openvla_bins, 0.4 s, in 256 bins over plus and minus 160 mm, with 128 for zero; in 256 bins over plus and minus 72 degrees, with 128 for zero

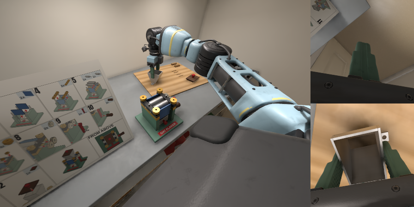R 0 -189 663, 0 72 69, 46 -62 64, 58. L -428 190 -3, 0 72 69, -23 67 -70, 0. Base. Head -42 44. Camera 386, 0 -72 -69

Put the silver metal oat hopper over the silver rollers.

129 119 79 128 132 132 110 128 128 128 128 128 128 0 128 128 128 128 128
